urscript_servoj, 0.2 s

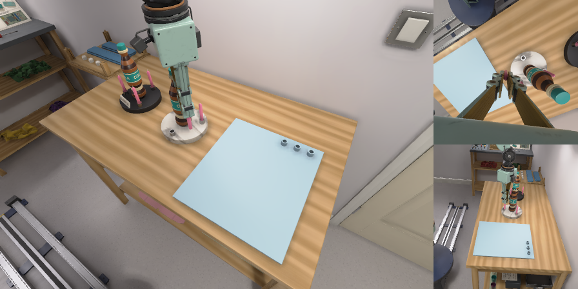R joints -4 32 115 -2 33 42, 707 38 178, 1 -2 -100, 60 80 -1, 10. Torso joints 151. Camera 365 -294 567, 53 36 -76, 53 -85 -3
servoj([-0.0668, 0.5581, 2.0080, -0.0401, 0.5691, 0.7390])
rq_move(240)
set_torso([0.151])

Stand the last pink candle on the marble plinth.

servoj([-0.1340, 0.5696, 2.0031, -0.0032, 0.5658, 0.6643])
rq_move(254)
